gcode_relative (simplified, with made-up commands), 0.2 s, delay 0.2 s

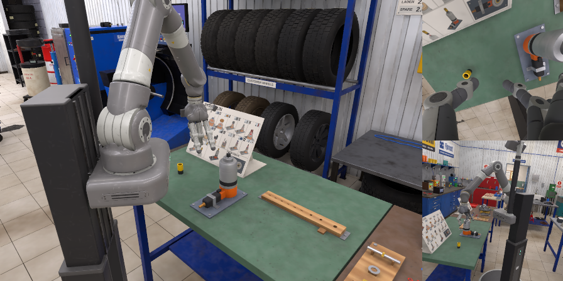R 266 444 211, 0 -1 -100, 27 -96 1, 48, tips 0 -40 176, 30 125 157, 0 31 178, -30 121 160. Base. Camera 229 -784 752, 8 91 -40, 100 -9 -2

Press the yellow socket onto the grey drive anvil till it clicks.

G91 G1 X-14.0 Y14.5 Z-12.7 A0.0 B0.0 C0.0 S34.0
M100 (thumb) 0.0 4.2 0.0
M100 (middle) 0.0 1.8 0.4
